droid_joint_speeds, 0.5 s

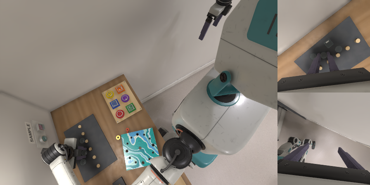R joints 14 108 8 119 -64 100 -150, 308 -404 223, 0 0 -100, 0 -100 0, 128. L joints 83 90 -90 92 -90 84 -130, 371 558 25, 0 0 -100, 74 -68 0, 28. Torso joints 316. Base. Camera 122 301 835, 32 -24 -92, -71 -70 -6

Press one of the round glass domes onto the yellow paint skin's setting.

[0.00, 0.00, 0.00, 0.00, 0.00, 0.00, 0.00, 0.00, 0.11, -0.04, 0.16, 0.06, 0.01, 0.27, 0.10, 0.85, 0.000, 0.000, 0.000, 0.000]
